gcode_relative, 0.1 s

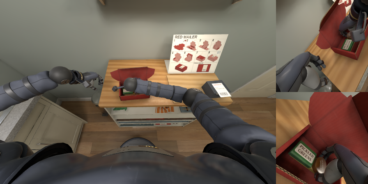R 514 15 929, 2 -24 -97, 99 10 0, 44, tips 15 16 124, 24 75 126, 6 74 125, -10 42 56, -22 42 51. L 471 255 1022, 0 0 -100, -91 42 0, 26, tips 15 -26 125, 24 -67 125, 6 -68 125, -10 -40 66, -22 -39 60. Base. Head 0 57. Camera 121 -1 1496, 54 0 -84, 0 -100 0

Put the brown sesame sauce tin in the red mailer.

T1 G91 G1 X0.0 Y-0.9 Z-3.6 A0.0 B0.0 C0.0 S28.6
